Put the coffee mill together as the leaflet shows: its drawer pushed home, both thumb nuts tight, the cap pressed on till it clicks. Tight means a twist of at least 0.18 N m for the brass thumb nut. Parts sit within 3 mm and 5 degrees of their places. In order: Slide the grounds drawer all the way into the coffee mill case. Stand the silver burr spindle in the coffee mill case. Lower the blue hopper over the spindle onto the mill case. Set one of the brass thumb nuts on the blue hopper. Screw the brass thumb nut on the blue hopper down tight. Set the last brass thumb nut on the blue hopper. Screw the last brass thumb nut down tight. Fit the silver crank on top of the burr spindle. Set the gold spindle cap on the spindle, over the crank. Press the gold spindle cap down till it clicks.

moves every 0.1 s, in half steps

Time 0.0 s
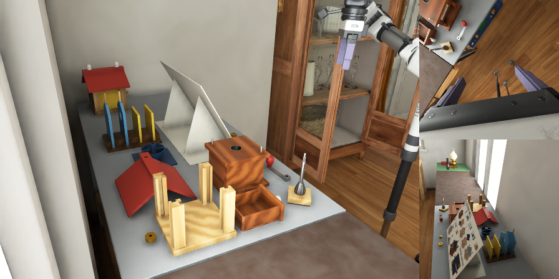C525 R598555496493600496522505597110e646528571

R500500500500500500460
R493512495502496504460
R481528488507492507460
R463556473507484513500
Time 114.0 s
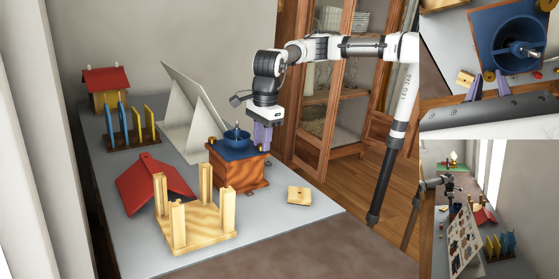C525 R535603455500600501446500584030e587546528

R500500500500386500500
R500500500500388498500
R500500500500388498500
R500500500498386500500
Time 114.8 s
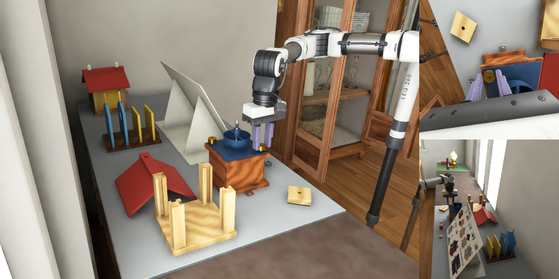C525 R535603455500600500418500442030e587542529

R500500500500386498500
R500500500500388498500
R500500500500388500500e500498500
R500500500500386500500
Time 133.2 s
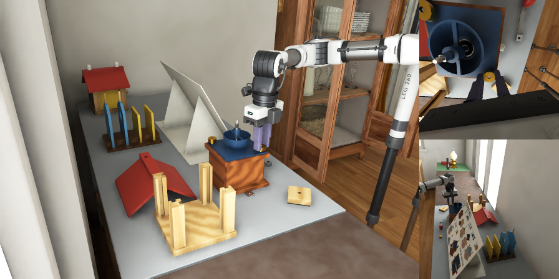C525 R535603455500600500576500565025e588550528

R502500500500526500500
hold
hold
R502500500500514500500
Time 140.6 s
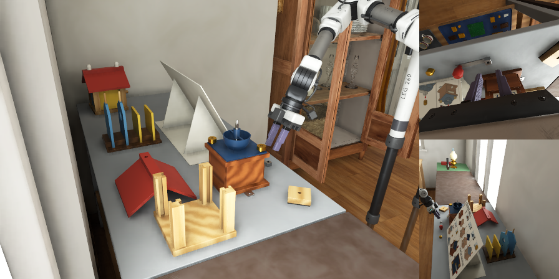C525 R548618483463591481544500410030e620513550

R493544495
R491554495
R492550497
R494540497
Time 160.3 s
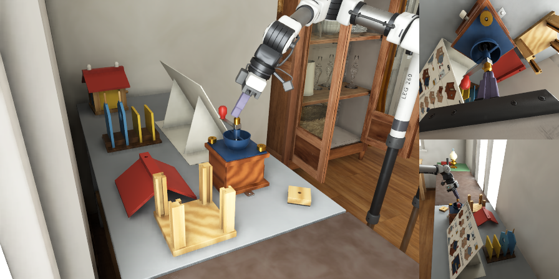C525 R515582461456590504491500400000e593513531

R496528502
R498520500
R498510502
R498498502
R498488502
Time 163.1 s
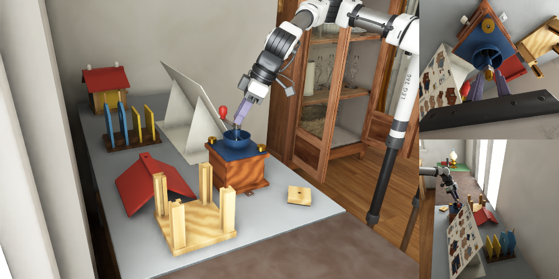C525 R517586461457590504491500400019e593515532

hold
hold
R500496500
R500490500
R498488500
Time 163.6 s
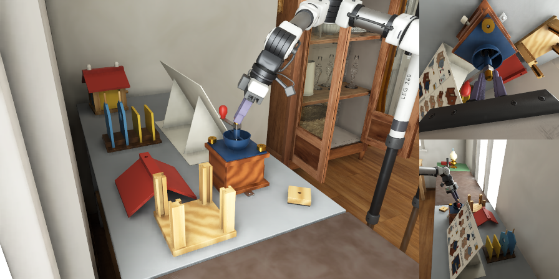C525 R517585461457590504491500400017e593514532

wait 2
R500496500
hold
R500500500
R500506500
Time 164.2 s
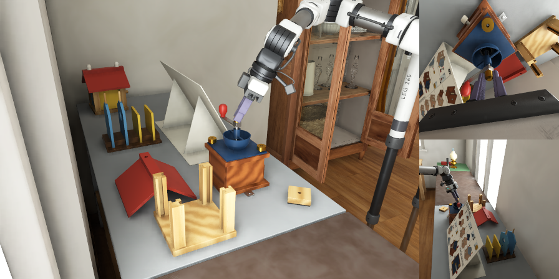C525 R517584461457590504491500400017e593514532

R500508500
hold
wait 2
R500498500500500500528
hold
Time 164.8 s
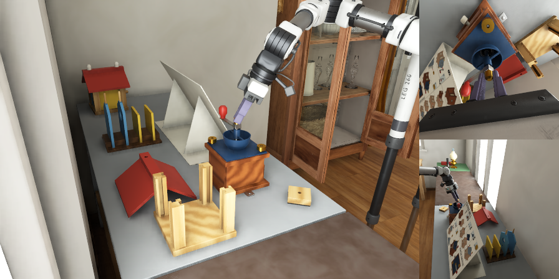C525 R517585461457590504491500400017e593515532

hold
hold
hold
hold
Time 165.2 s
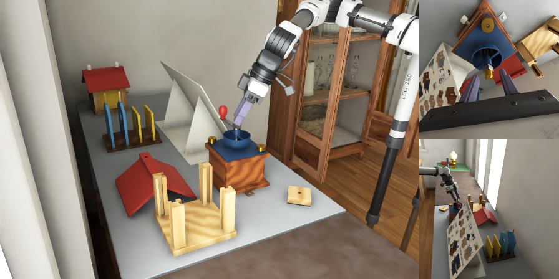C525 R517585461457590504491500400045e593514532

R502492502
R508472499
R518452498
R530438499
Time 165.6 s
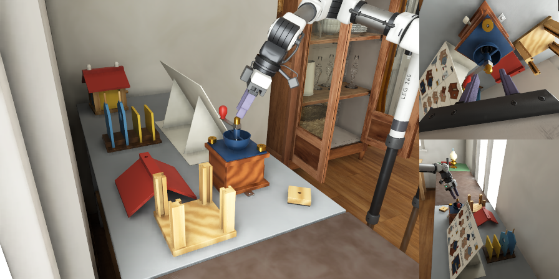C525 R520578461457590504491500400045e595511532

R550432501e536468519
R573430503e541492532
R581434503e543496534
R575442505
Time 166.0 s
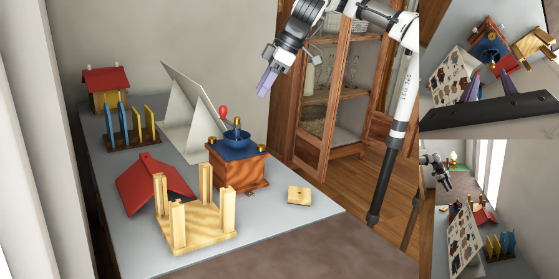C525 R534564462457590504491500400045e603508537

R560454503
R544466502e523494514
R526480502e509510511
R510494501
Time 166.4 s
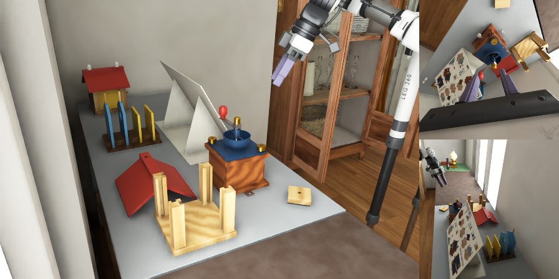C525 R542558463457590504491500400045e608506541

R502500500
hold
hold
hold
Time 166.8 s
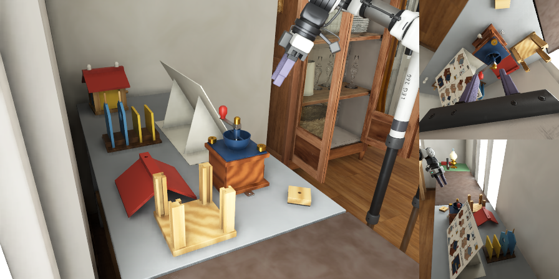C525 R542558463457590504491500400045e608506541

hold
hold
hold
hold
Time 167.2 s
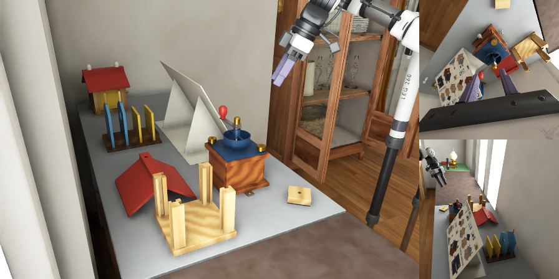C525 R542558463457590504491500400045e608506541

done
